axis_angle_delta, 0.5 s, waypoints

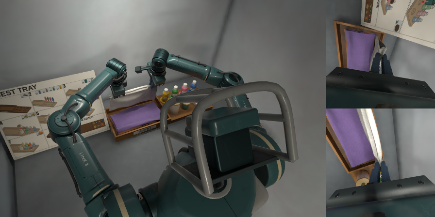R 609 -126 176, 30 0 -95, 95 -1 30, 6. L 611 61 176, 30 0 -95, 95 -1 30, 7. Base. Camera -102 244 903, 56 -36 -74, -45 -89 8

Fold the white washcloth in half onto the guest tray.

right position: 1.9 0.0 -2.4; rotation: -0.11 -0.99 -0.06 2.6; gripper: 0.5
left position: 2.0 0.0 -2.4; rotation: -0.08 -1.00 -0.04 2.5; gripper: 0.6
base: 0.0 0.0 0.0
